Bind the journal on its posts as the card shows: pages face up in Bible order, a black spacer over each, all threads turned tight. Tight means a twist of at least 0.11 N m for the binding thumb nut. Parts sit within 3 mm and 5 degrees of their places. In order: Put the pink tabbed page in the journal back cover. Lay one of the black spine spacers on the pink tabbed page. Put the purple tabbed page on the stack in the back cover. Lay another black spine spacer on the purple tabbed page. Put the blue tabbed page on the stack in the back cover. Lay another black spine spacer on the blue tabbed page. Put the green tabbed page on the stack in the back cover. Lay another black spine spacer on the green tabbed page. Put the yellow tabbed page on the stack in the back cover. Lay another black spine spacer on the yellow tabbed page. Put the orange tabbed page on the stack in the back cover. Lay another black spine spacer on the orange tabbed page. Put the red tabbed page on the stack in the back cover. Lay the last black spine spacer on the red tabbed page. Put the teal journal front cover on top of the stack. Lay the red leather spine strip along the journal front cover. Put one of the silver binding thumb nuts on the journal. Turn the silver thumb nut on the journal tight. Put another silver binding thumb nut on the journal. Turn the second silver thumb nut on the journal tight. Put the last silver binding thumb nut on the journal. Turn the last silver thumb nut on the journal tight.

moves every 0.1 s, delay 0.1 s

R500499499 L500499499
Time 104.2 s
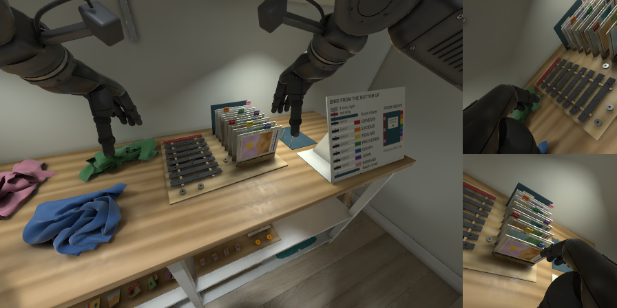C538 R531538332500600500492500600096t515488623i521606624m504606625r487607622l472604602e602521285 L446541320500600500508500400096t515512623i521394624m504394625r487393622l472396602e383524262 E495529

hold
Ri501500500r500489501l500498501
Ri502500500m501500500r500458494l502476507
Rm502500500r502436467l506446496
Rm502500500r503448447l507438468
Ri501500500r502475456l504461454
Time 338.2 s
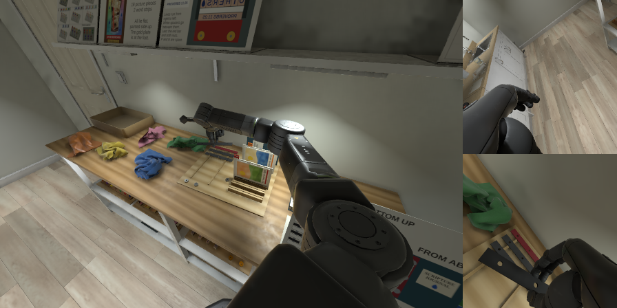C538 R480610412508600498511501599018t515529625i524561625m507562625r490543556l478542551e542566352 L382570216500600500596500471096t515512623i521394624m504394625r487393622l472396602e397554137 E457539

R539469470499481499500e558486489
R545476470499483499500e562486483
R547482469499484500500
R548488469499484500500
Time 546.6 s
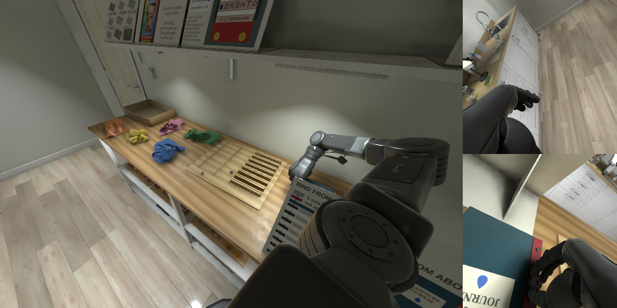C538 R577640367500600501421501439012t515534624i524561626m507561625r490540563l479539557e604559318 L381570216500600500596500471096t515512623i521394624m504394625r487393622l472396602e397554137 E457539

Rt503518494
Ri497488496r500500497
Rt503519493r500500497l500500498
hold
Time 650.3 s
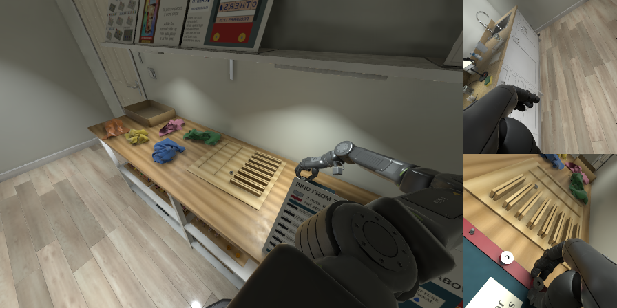C538 R588640378500600500413500549018t515532624i524562625m507566626r491540558l478541553e614568297 L381570216500600500596500471096t515512623i521394624m504394625r487393622l472396602e397554137 E457539

R500499500500469500500t500502501i500498501m500496500r499500508l501498506
R499499501500469500500t500504501m500494500
R499499501500471499500i500496500l500499505
R499499501500481499500t500501499m500498499
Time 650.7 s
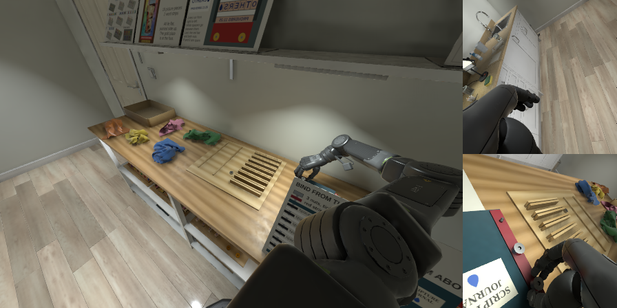C538 R588640378499600500400499507018t515531625i524563626m507565626r490540564l479539558e609568308 L381570216500600500596500471096t515512623i521394624m504394625r487393622l472396602e397554137 E457539

R499499500500495500500t501505498i499497499m499497499r500501499
R499499499500513500500t501510497i499495499m499495498r500500497l501500498
R499499499500526500500t501510497i499495498
R499499499500535500500r500500497l501501497
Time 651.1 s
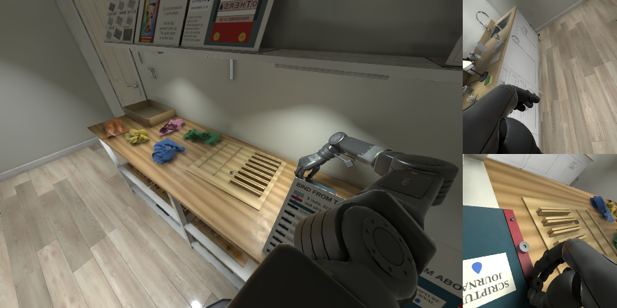C538 R588640378500600500400500498013t515533624i523560625m506563625r490540565l479539559e608568310 L381570216500600500596500471096t515512623i521394624m504394625r487393622l472396602e397554137 E457539

R499499500500539500500t501510497i499495498m500493497r500500497
R499498500500538500500t501510497l501500497
R499498500500533500500r500500497l500500498
R498498500500521500500l500500498
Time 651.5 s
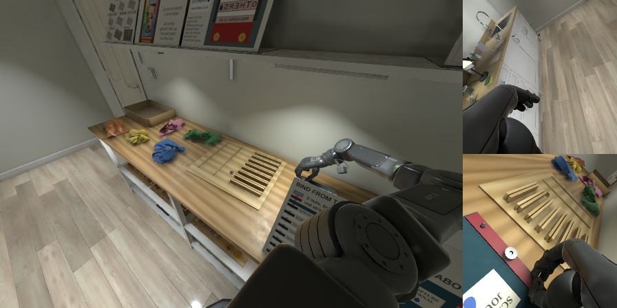C538 R588640378500600500414500551012t515535624i523560625m506564625r490540561l479539555e614567295 L381570216500600500596500471096t515512623i521394624m504394625r487393622l472396602e397554137 E457539

R498498501500509500500r500501497l500500498
hold
Rr500501498l500501498
hold
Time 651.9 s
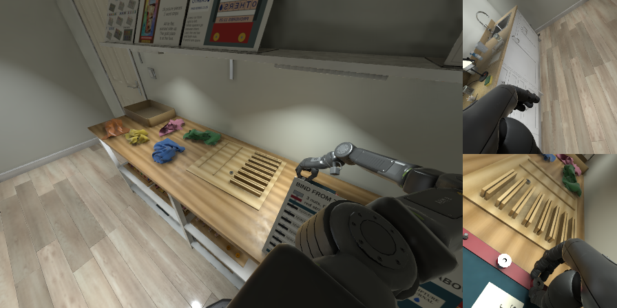C538 R588640378500600500421500562012t515534624i523559625m506563625r490541558l479540553e615566294 L381570216500600500596500471096t515512623i521394624m504394625r487393622l472396602e396554137 E457539

R499498500
Rt501508498i499496499m500495498r500501499
R499498500500501500500t500503499i500499499m500498499r500501500
R499499500500500500500t500499500i500501500m500501500r500500501
R500499501500488499500t500499500r500499501
R501499502500474499500t500498500i500502500m500502500
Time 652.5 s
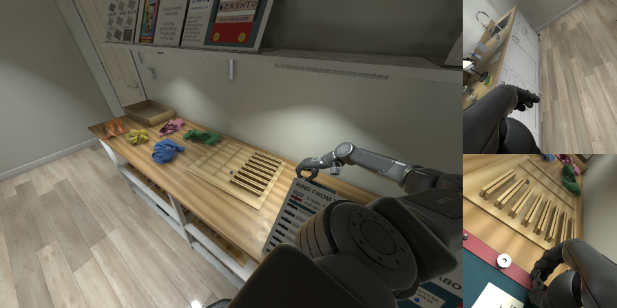C538 R588640378499600500421500562014t514533624i524560625m506564625r490542557l478541552e615566294 L381570216500600500596500471096t515512623i521394624m504394625r487393622l472396602e397554137 E457539

R501499502500464500500t500498500i500502500m500502500
R500499502500460500500t500497500i500503500m500503500
R499499501500461500500m500501500
R499499500500466500500t501502500i500498500m500497500r500499508l501498508
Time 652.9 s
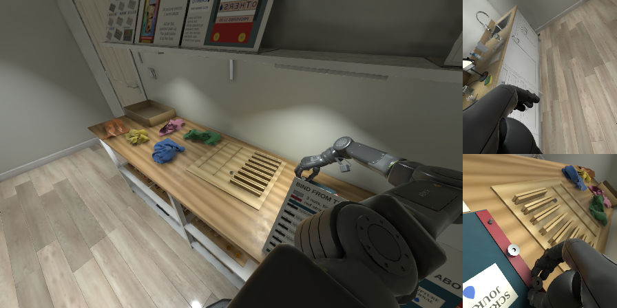C538 R589640378500600500402500522019t514531624i524564625m506567625r490541558l478541552e611568304 L381570216500600500596500471096t515512623i521394624m504394625r487393622l472396602e397554137 E457539

R499499500500480500500t501504500i500496500m500495500
Rm500495500
R499499499499499500500t500503500i500496500m500495500
Rt500504499i499498500m500497499
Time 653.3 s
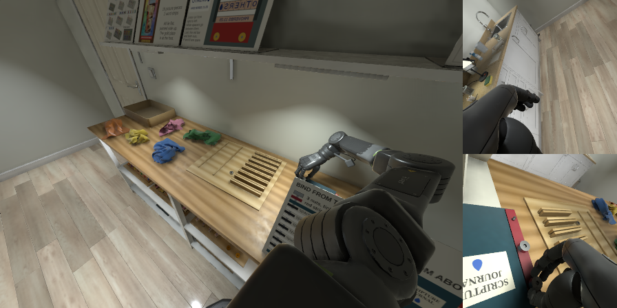C538 R589640378499600501400500491015t515533624i524562625m506564626r490540566l479539559e606567313 L381570216500600500596500471096t515512623i521394624m504394625r487393622l472396602e397554137 E457539

Rt502515495i499494498m500493496r500501498l500501498
R499499501500500499500t503524490i498490496m499488494r500500497l500500497
Rt503526489i498488495m499487494l501500497
Ri498488495m499486494r500500497l501500497
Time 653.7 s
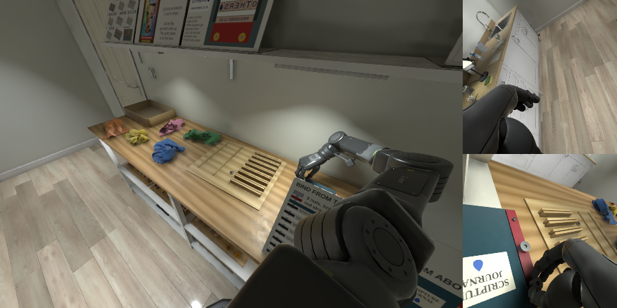C538 R589640378500600500400500491012t515535624i524560625m506563625r490540564l479539558e606567313 L381570216500600500596500471096t515512623i521394624m504394625r487393622l472396602e397554137 E457539

Rr500500497
Rl500500498
Rr500500497l500500498
hold
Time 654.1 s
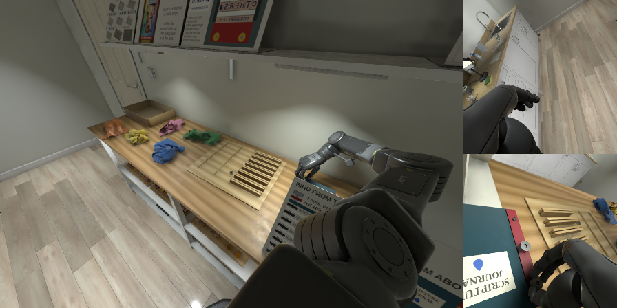C538 R589640378500600500400500491011t515535623i524560625m505562625r490540561l479539555e606567313 L381570216500600500596500471096t515512623i521394624m504394625r487393622l472396602e397554137 E457539

Rr500501497l500501498
hold
hold
Rt502524490r499501498l500501499
hold
hold
R498499501r500502499l500501499
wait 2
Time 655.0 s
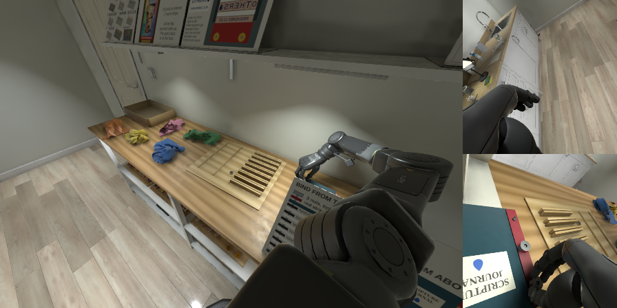C538 R588640378500600500400500491011t516535624i524560625m505562625r490543556l478542551e606567314 L381570216500600500596500471096t515512623i521394624m504394625r487393622l472396602e397554137 E457539

R498499500500502500500
R498498500500504500500
R499498500500508500500
R499499500500512500500
R499499500500515500500
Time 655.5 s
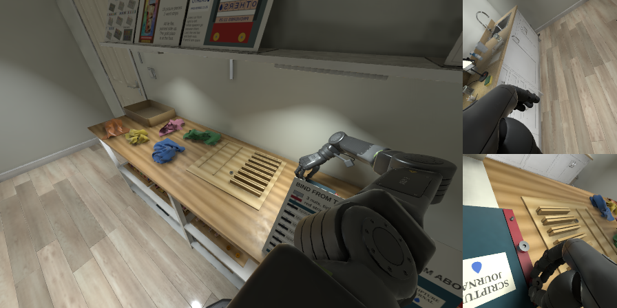C538 R588640378500600500400500496011t515535623i524560625m505562625r490543556l478542551e607567312 L381570216500600500596500471096t515512623i521394624m504394625r487393622l472396602e397554137 E457539

R498498500500517500500
R498498500500517500500
R499498501500517500500
R499498501500517500500
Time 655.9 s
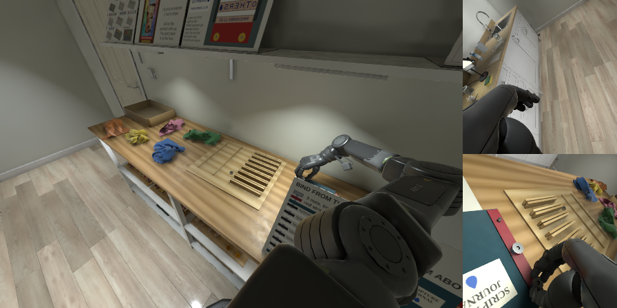C538 R588640378500600500402500519010t513536623i524559624m505562625r490543556l478542551e610568306 L381570216500600500596500471096t515512623i521394624m504394625r487393622l472396602e397554137 E457539

R498498500501517500500e508503481
R498499500501517500500
R498498500500516499500
R499499500500496500500
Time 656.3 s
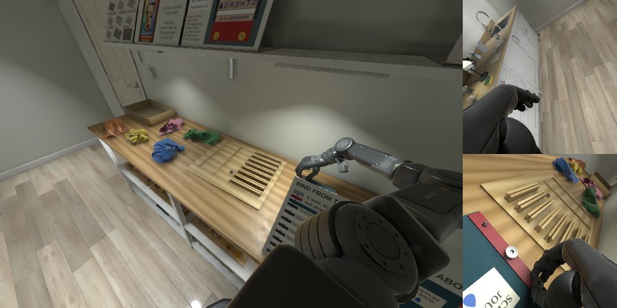C538 R588639378500600500410499543010t511536623i524558624m505563625r490543556l478542551e613567298 L381569216500600500596500471096t515512623i521394624m504394625r487393622l472396602e396554138 E457539

Rt508524490m500486493
L498501501
hold
hold
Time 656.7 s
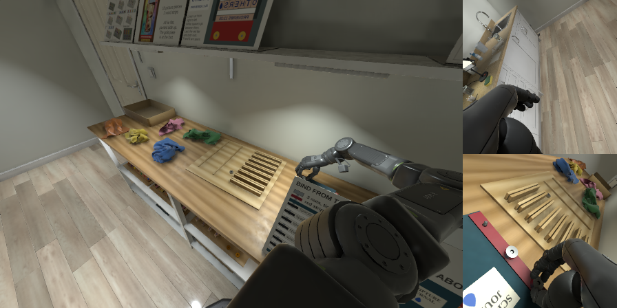C538 R588639378499600500407499538010t512536623i524558624m505562625r490543556l478542551e612568299 L381569216500600500596500471096t515512623i521394624m504394625r487393622l472396602e396554137 E457539

R498499500500502500500
R498499500500504500500t508525490m501486494
R498498500500508500500
R498498500500512500500
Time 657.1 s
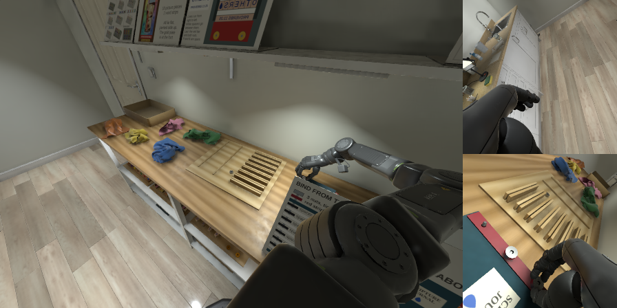C538 R588639378499600501408499540010t512536623i524558624m505562625r490543556l478542551e613568299 L381570216500600500596500471096t515512623i521394624m504394625r487393622l472396602e396554138 E457539

R498499499500515500500
R499499499500517500500t510525489
R499499500500517500500
R499499500500516499500
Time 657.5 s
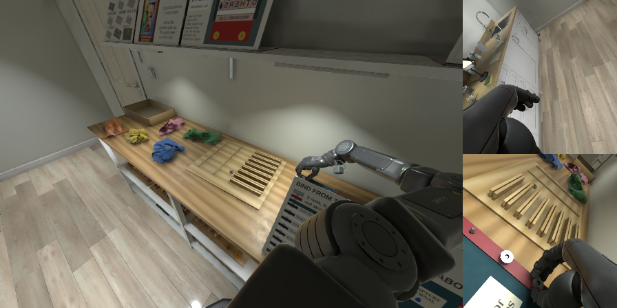C538 R588639378499600501418499557010t511536623i524558624m507563625r490543556l478542551e614566295 L381569216500600500596500471096t515512623i521394624m504394625r487393622l472396602e396554138 E457539

R499499500500514499500
R499499500500498500500t512525489m498484493
hold
hold
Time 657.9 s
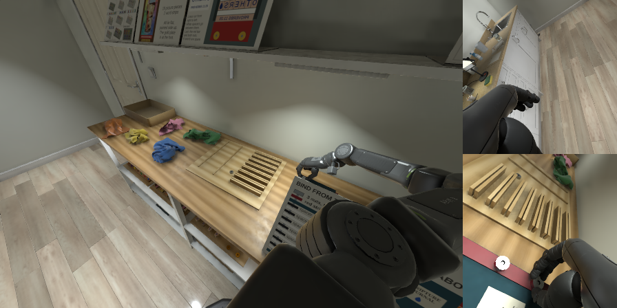C538 R588639378500600501426499567010t511536623i524558624m507564625r490543556l478542551e615564293 L381570216500600500596500471096t515512623i521394624m504394625r487393622l472396602e396554138 E457539

hold
Rt513525489i497489496
hold
R499499501500503500500
R499499500500505500500
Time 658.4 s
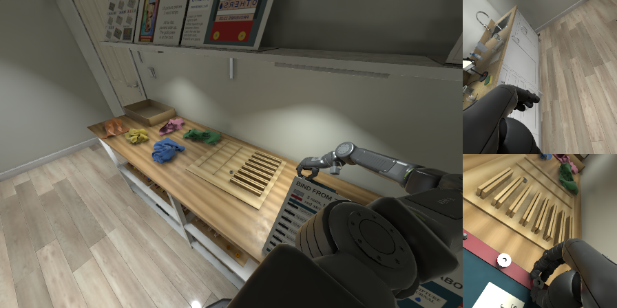C538 R588639378499600501423499564010t512536623i524558624m505563625r490543556l478542551e615565293 L381570216500600500596500471096t515512623i521394624m504394625r487393622l472396602e396554138 E457539

R499499500500508500500
R499499500500509500500
R499499500500508500500
R499499500500506500500
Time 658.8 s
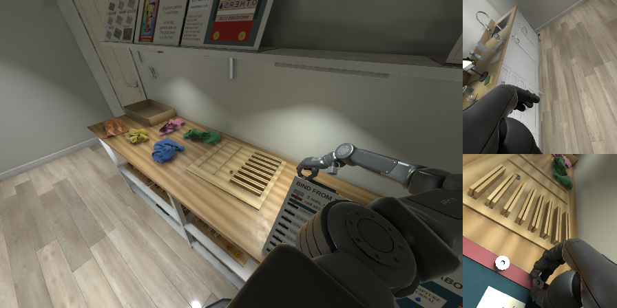C538 R588639378499600501429499570010t513536623i524559624m505563625r490543556l478542551e616564292 L381570216500600500596500471096t515512623i521394624m504394625r487393622l472396602e396554138 E457539

R499499500500504500500t513525489
hold
hold
R499499501t511526488i497487495m500483492
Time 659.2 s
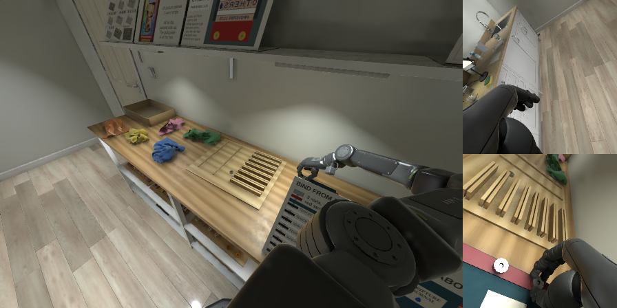C538 R588639378499600501433499574010t515536623i524558624m505563625r490543556l478542551e616563291 L381570216500600500596500471096t515512623i521394624m504394625r487393622l472396602e396554138 E457539

Rt493511495i499494498m500490496
Rt493509496i499492497m500499500
Rt493510495i499491496m500499500
Rt495510496i499488496m500498500
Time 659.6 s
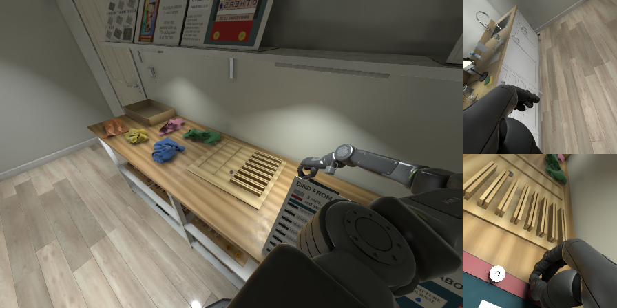C538 R588639378499600501433499574000t523549619i523557624m505550620r490543556l478542551e616563291 L381570216500600500596500471096t515512623i521394624m504394625r487393622l472396602e396554137 E457539

Ri499488496
hold
Rt496511495i498487495m500497499
Rt495507497i498489496m500499500r500501499l500501499
Rt494498501i499494498m501502502r500501498l500501498
Rt493490503i499498500m501506503
R499497499t494493502i499496499m501505502r500499501l501499501
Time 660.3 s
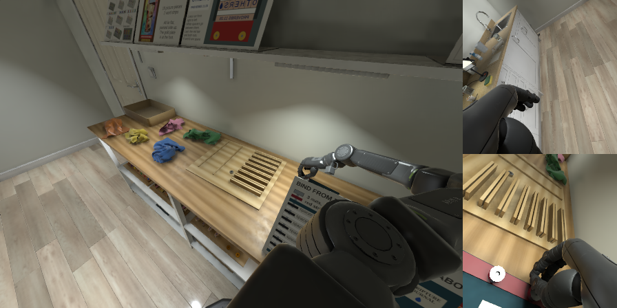C538 R588639378499600501433499574000t521549620i524558625m506551622r490544555l478543550e616563291 L381570216500600500596500471096t515512623i521394624m504394625r487393622l472396602e396554138 E457539

R500493500t495495502m500502501r500498504l501498504
R500491500t498499501i499496499r500498505l501498505
R499491501t499502500i499496499m500498500r500499504
R498493501t499493503i500501501m500502502r500498508l500498507
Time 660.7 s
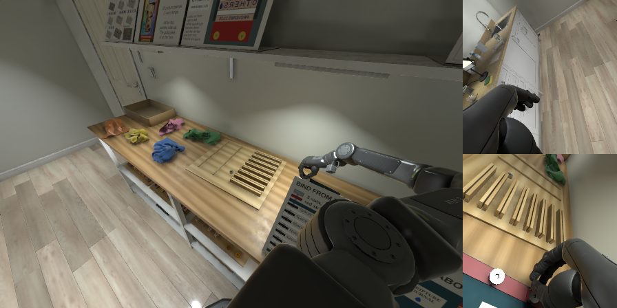C538 R588637378499600501433499574000t516544622i523555625m506554624r490542559l479541553e616562291 L381570216500600500596500471096t515512623i521394624m504394625r487393622l472396602e396554138 E457539

Rt499497503i501497501m500498502
Rt499498502i501496500m500497501
Rt500497501i500499500m500502500
R499499500500498500500t500491500i500512500m500510500
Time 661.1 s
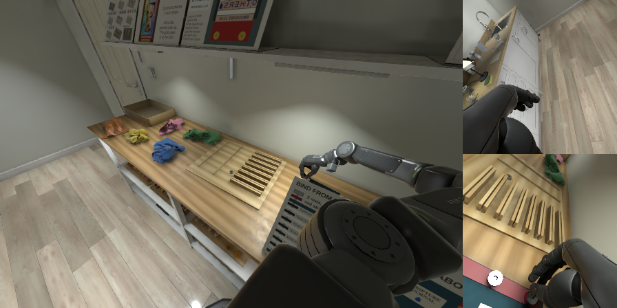C538 R588636378499600501433499574000t515541624i524552626m506553625r490540566l478539559e616561291 L381570216500600500596500471096t515512623i521394624m504394625r487393622l472396602e396554138 E457539

R499499500500496500500t500485500i500516501m500516500
R500499500500494500500i500514500m500512500
R500499500500493500500
R500499500500492500500i500502499
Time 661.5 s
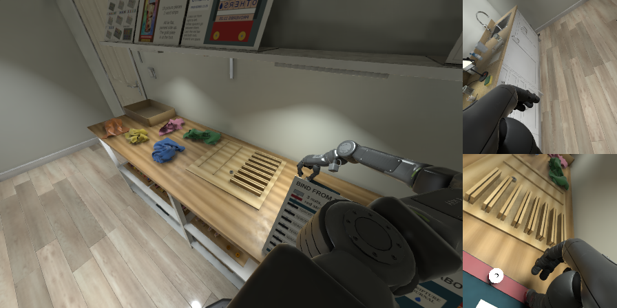C538 R588635378499600501429499570026t515527625i524567626m506568625r490540566l478539560e616562291 L381570216500600500596500471096t515512623i521394624m504394625r487393622l472396602e396554138 E457539

R500499500500492500500
R500499500500492499500
R500499500500492499500
R500499500500492500500
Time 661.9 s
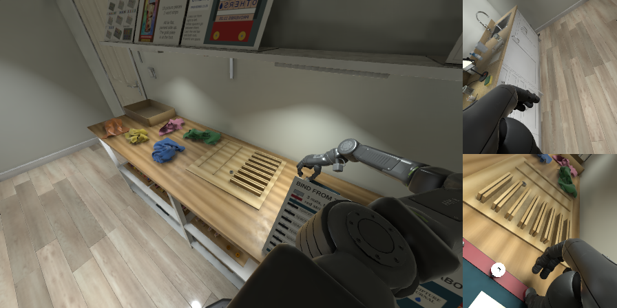C538 R589635378499600501421499561028t515525624i524568625m506568625r490540566l478539560e615564292 L381570216500600500596500471096t515512623i521394624m504394625r487393622l472396602e396554138 E457539

R501499500500492500500
R500499500500492500500
R500499500500492500500
R500499500499492499500
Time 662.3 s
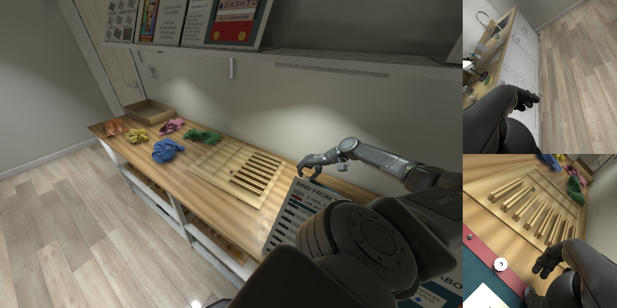C538 R589635378499600501415499552028t515525624i524568625m506568625r490540566l478539560e615565294 L381570216500600500596500471096t515512623i521394624m504394625r487393622l472396602e396554138 E457539

R500499500499492499500
R500499500500492500500
R500499500500492500500
R501499500500492500500
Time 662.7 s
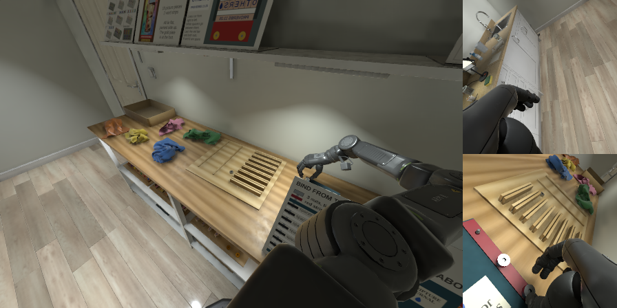C538 R590635378499600501409499542028t515525624i524568625m506568625r490540566l478539560e614566297 L381570216500600500596500471096t515512623i521394624m504394625r487393622l472396602e396554138 E457539

R500499500500492500500
R500499500500492500500
R500498500500491499500
R500499500500492499500
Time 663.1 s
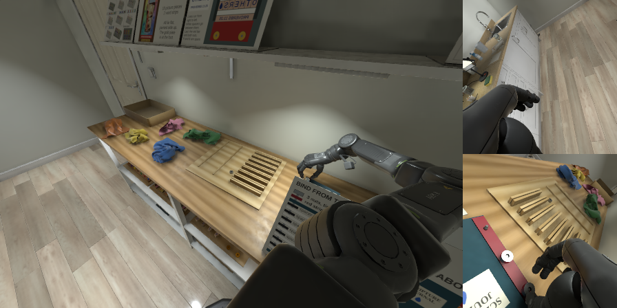C538 R591635378499600501405499531028t515525624i524568625m506568625r490540566l478539560e613567300 L381570216500600500596500471096t515512623i521394624m504394625r487393622l472396602e396554138 E457539

R500499499499492500500
R500499499499492500500
R500499500500491500500
R500499500500492499500
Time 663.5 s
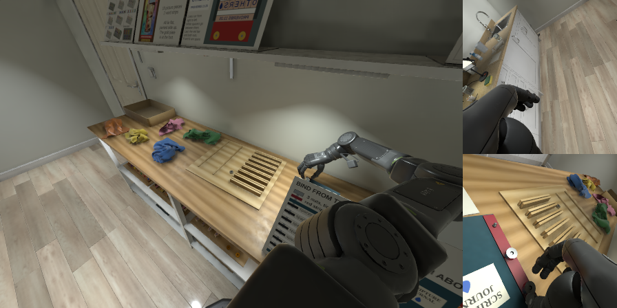C538 R591635377500600500402499520028t515525624i524568625m506568625r490540566l478539560e611566303 L381570216500600500596500471096t515512623i521394624m504394625r487393622l472396602e396554138 E457539

R500499500500492499500
R500499500500492500500
R500499500500492500500
R501499500500492500500
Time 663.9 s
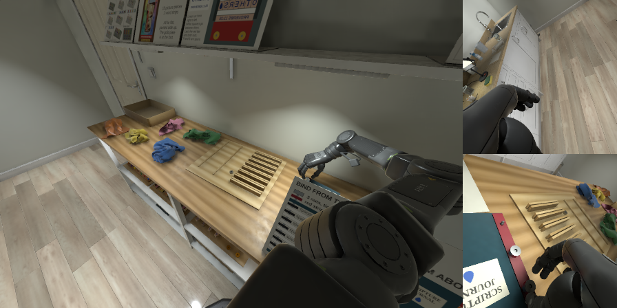C538 R592635377500600500400500507028t515525624i524568625m506568625r490540566l478539560e610566306 L381570216500600500596500471096t515512623i521394624m504394625r487393622l472396602e396554137 E457539

R500499500500492499500
R500502500500494499500
R499506499499496500500
R499508500500497500500
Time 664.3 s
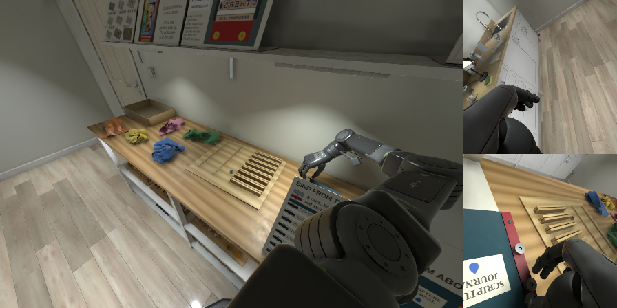C538 R592636377500600500400500499028t515525624i524568625m506568625r490540566l478539560e609566309 L381570216500600500596500471096t515512623i521394624m504394625r487393622l472396602e396554137 E457539

R499508500
R499506500
hold
hold
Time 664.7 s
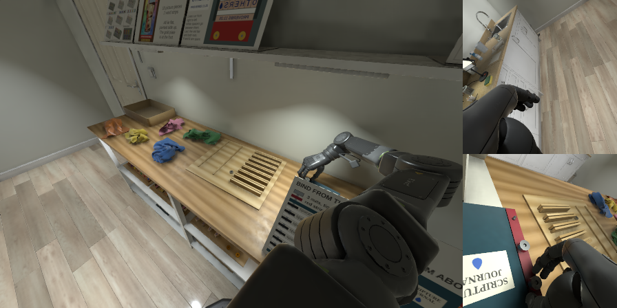C538 R592639377500600500400500497028t515525624i524568625m506568625r490540566l478539560e608566310 L381569216500600500596500471096t515512623i521394624m504394625r487393622l472396602e396554137 E457539

hold
Rt500502500
Rt500507499i500498500m500498500r500501499l501500499
Rt500502500i499500500m500499500r500501500l501500500
Rt500499500i500499500m500499500
Rt500502500i500496500m500496500r500500501
Rt500504500m500495500
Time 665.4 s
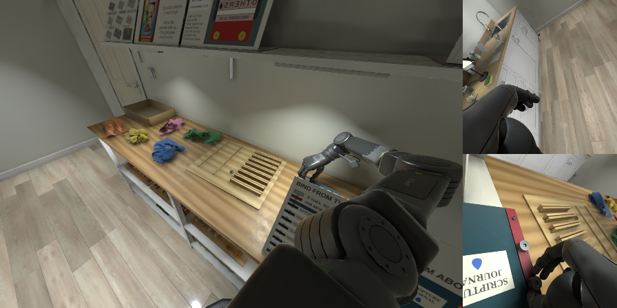C538 R592639377500600500400500497024t515528624i523567625m506567625r490541566l479539559e608566310 L381570216500600500596500471096t515512623i521394624m504394625r487393622l472396602e396554137 E457539

Ri500496500m500495500
Rt500504500i500495500m500495500
Rt500504500i500495500m500495500
Rt500501500i500499500m500499500
Rt501512496i499495498m500495497r500500498l500501499
